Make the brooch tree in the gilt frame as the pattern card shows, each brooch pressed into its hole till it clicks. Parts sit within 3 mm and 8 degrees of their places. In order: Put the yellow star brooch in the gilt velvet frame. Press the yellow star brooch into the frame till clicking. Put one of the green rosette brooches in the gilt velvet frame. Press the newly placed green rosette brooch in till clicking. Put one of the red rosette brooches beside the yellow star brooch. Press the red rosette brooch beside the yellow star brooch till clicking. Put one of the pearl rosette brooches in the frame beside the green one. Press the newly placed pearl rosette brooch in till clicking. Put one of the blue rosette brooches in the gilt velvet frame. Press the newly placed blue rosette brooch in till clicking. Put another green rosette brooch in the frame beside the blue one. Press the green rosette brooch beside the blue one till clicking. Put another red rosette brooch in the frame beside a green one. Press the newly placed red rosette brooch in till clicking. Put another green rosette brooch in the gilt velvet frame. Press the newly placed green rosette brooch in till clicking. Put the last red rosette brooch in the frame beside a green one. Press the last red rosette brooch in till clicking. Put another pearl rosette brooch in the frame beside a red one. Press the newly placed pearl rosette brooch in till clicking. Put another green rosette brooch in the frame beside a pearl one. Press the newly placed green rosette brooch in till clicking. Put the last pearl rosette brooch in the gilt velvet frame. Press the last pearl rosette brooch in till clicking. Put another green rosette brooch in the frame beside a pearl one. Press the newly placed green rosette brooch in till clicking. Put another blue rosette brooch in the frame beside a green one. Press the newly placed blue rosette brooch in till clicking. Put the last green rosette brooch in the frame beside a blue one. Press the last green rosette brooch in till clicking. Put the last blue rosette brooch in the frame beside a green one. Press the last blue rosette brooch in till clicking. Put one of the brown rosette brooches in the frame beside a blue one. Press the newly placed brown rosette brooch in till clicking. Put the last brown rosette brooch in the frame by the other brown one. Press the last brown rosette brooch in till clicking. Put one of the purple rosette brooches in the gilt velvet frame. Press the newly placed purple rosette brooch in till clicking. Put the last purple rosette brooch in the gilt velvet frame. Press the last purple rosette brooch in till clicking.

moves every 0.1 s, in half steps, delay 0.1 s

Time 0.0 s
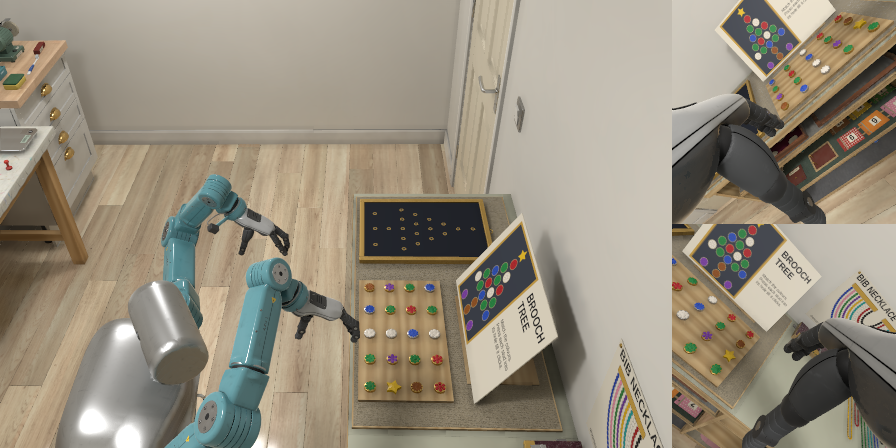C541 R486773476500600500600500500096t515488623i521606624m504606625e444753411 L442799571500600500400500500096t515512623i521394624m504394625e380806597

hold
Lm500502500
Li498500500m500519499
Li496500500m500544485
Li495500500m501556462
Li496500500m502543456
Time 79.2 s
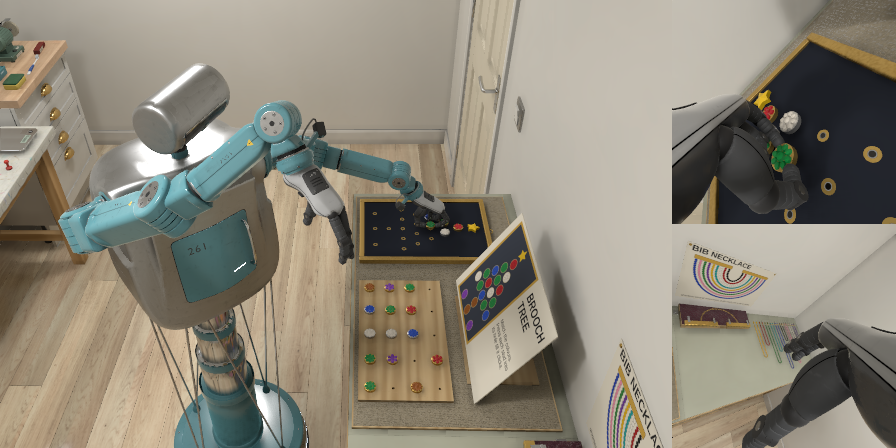C541 R489692466500600500561500420096t515488623i521606624m504606625e416687483 L566841638500600500400500504014t517474607i517434608m507456563e473771645

L500508500
hold
hold
hold
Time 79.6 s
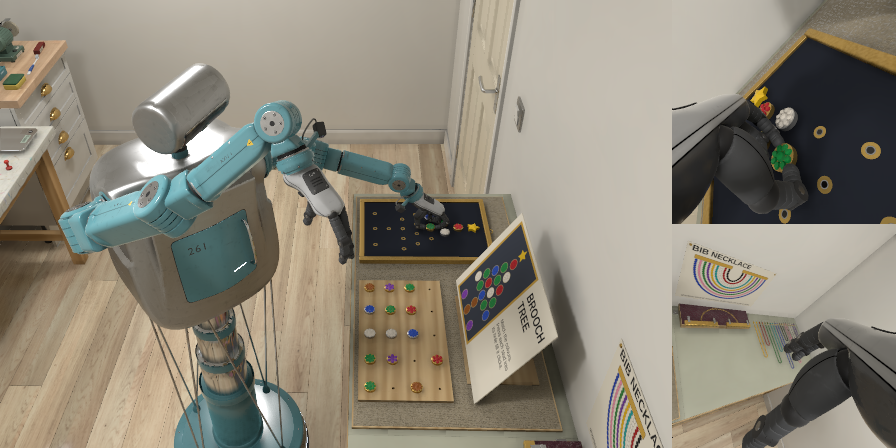C541 R489693466500600500561500420096t515488623i521606624m504606625e416687483 L566843638500600500400500504014t517474607i517434608m507456563e474771645

Lt500498499i501504499
Lt500501500i500501500
Li500499500
Lt500502500i500498500
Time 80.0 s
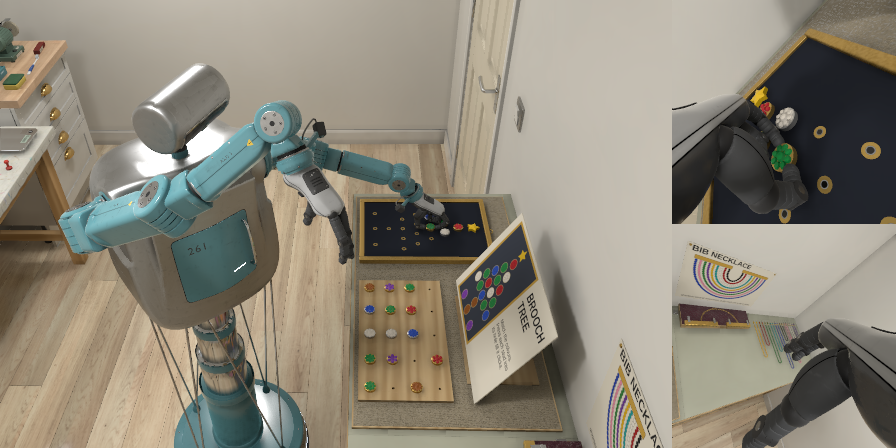C541 R489692466500600500561500420096t515488623i521606624m504606625e416687483 L566842638500600500400500504014t517474607i517434608m507456563e474771645

Lt500503500i500498500
Lt500503500i500497499
Lt499504500i499494499m500501504
Li499495500m500501507
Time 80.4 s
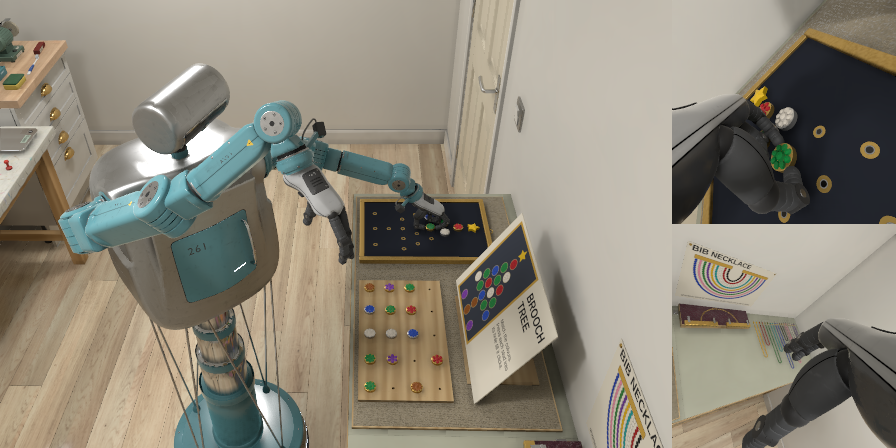C541 R489692466500600500561500420096t515488623i521606624m504606625e416687483 L566843638500600500400500504019t517477607i517431608m507456563e474771645

Li499497500m500500509
Lm500500506
L500494500m500499504
L500486500m500500503
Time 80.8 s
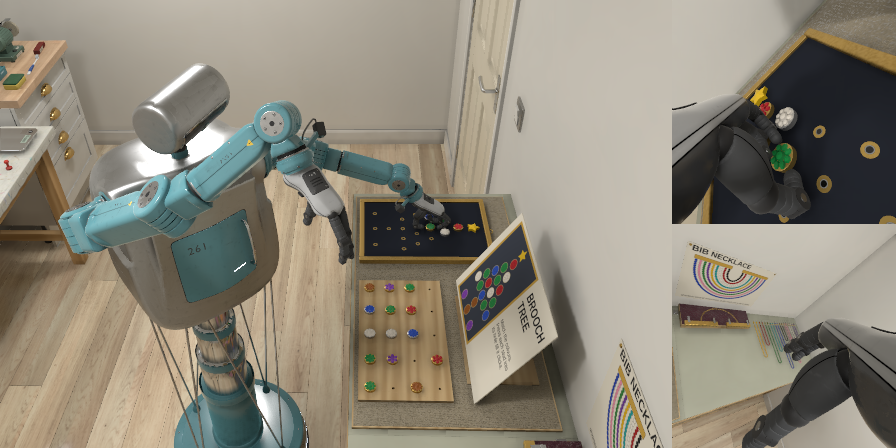C541 R489692466500600500561500420096t515488623i521606624m504606625e416687483 L566843638500600500400500504023t516480607i516426608m507457571e474771645

L491480501
L477480504
L470486506
L475496504
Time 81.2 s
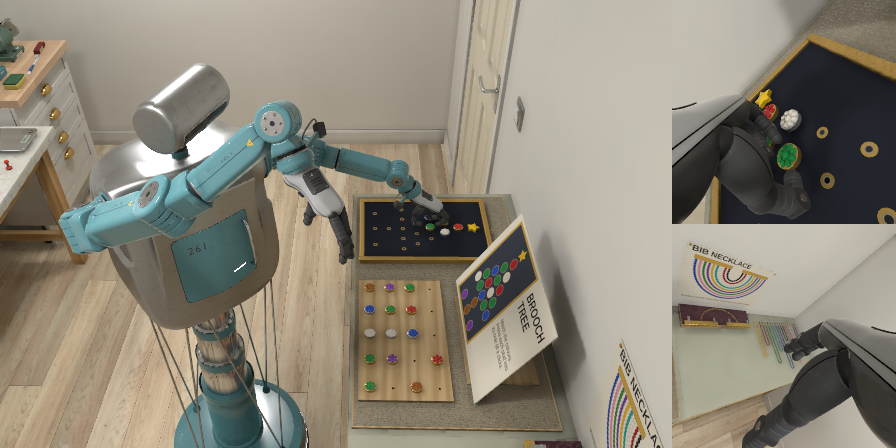C541 R489693466500600500561500420096t515488623i521606624m504606625e416687483 L564839638500600500400500504024t516480607i516426608m507457574e471770647

L487508501
L495522502499500502500
L500526500
L497526501
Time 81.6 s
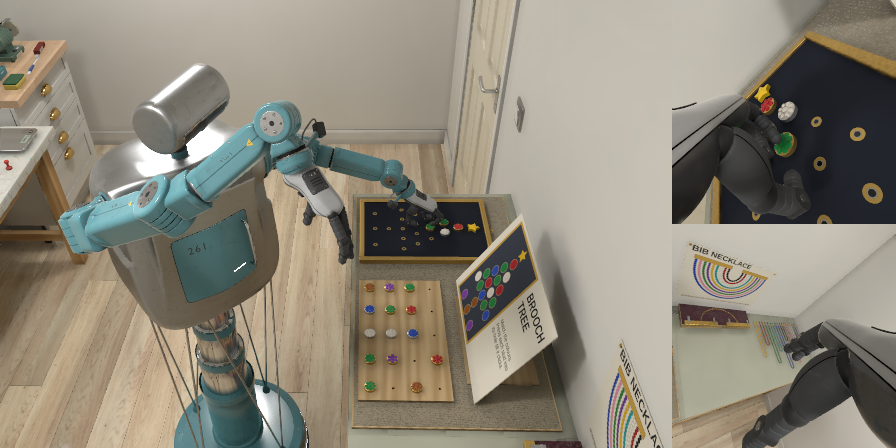C541 R489692466500600500561500420096t515488623i521606624m504606625e416687483 L560840639501600500400501504023t516480607i517427606m507457574e468770647

L496526500
Li499497504
Li499497505
Li499496506
